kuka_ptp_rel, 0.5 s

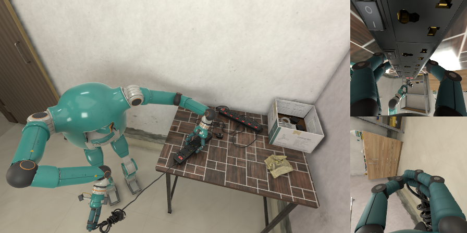R joints 129 42 -118 115 55 -95 -46, 548 -185 38, 60 -54 -58, -60 18 -78, 0, tips 0 -6 143, 12 -1 139, -12 5 141. L joints 15 66 30 94 99 -97 -166, 401 461 23, 12 -54 -83, 98 22 0, 62, tips 0 38 145, 12 -41 146, -12 -40 146. Torso joints 355. Camera 977 -8 972, -63 37 -68, 51 86 0

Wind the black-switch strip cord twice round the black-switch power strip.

R: PTP_REL {A1 0.50, A2 4.88, A3 -2.70, A4 1.54, A5 -3.01, A6 2.82, A7 -1.52}
L: GRIP(47.0)
